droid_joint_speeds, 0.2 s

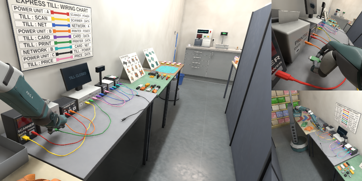R joints 45 80 62 -7 38, 606 -507 827, 43 9 -90, 27 -96 3, 5, tips 18 32 106, 18 60 109, 7 44 64. Torso joints 751. Base. Camera -165 -241 1343, 63 -69 -36, -73 -68 5

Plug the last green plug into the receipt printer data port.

[-0.05, 0.05, -0.19, 0.10, -0.05, 1.00, 0.000, 0.000, 0.000, 0.000, 0.000, 0.000, 0.000, 0.000, 0.000, 0.000, 0.000, 0.000, 0.00]
